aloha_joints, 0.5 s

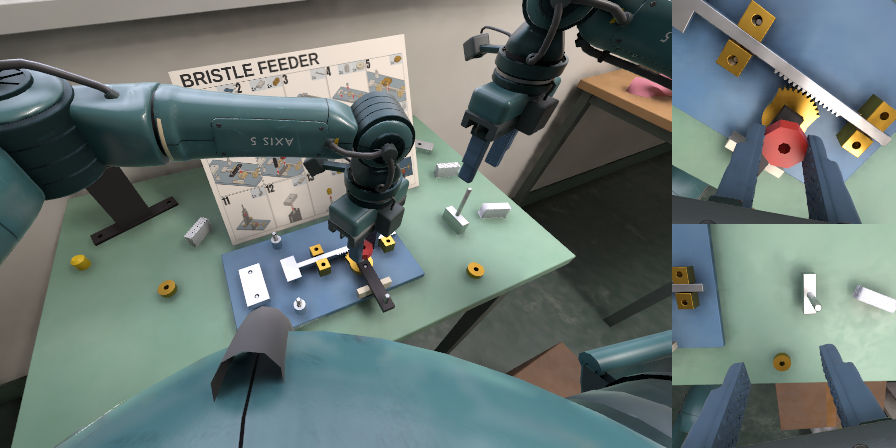R joints 94 66 -79 114 -83 103 26, 398 -300 982, 0 -1 -100, 39 -92 0, 52. L joints 93 -5 -97 88 -86 83 127, 360 -116 877, 0 0 -100, 55 -83 -1, 29. Torso joints 333. Base. Head -12 50. Camera 105 -16 1257, 63 -13 -77, -21 -98 0
[1.630, -0.090, -1.700, 1.542, -1.504, 1.443, 2.209, 0.26, 1.633, 1.158, -1.372, 1.995, -1.442, 1.800, 0.449, 0.48, 0.333, 0.000, 0.000, 0.000, -0.210, 0.871]

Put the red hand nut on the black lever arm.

[1.612, -0.093, -1.718, 1.536, -1.521, 1.426, 2.206, 0.00, 1.633, 1.158, -1.372, 1.994, -1.442, 1.800, 0.448, 0.48, 0.333, 0.000, 0.000, 0.000, -0.210, 0.871]
